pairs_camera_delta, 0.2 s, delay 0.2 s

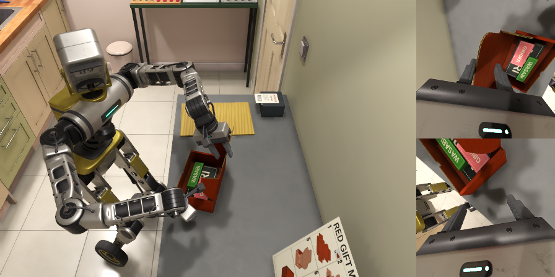R -86 241 1079, 6 32 95, 74 62 -25, 89. L 52 53 1059, 41 71 58, -88 14 45, 40. Base. Camera 1053, 0 -70 -71

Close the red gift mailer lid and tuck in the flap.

R: position x=+15 y=-10 z=+29 rotation rx=+2.6 ry=-1.4 rz=-15.3 grip=+9 | L: position x=-2 y=+2 z=+2 rotation rx=+0.2 ry=-0.4 rz=+0.6 grip=-1 | base forward=+0 left=+0 turn_left=+0.0
